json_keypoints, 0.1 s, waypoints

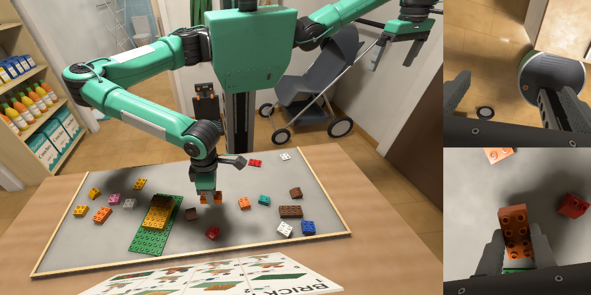R 583 -252 77, 1 1 -100, 98 -18 1, 30. L 398 370 320, 0 0 -100, 0 -100 0, 110. Base. Camera 954 -251 567, -76 9 -65, 17 98 -7
{"right": {"points": [582.6, -252.5, 197.1, 558.7, -247.2, 76.9, 608.2, -256.2, 77.2]}, "left": {"points": [398.2, 370.4, 440.2, 397.9, 305.1, 320.3, 397.9, 435.1, 320.1]}, "base": [0.0, 0.0, 0.000]}

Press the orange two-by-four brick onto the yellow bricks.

{"right": {"points": [590.7, -311.5, 215.5, 572.8, -306.4, 95.4, 610.1, -315.4, 95.6]}, "left": {"points": [397.7, 369.1, 440.0, 397.6, 304.0, 320.0, 397.6, 434.0, 319.9]}, "base": [0.0, -0.1, 0.000]}
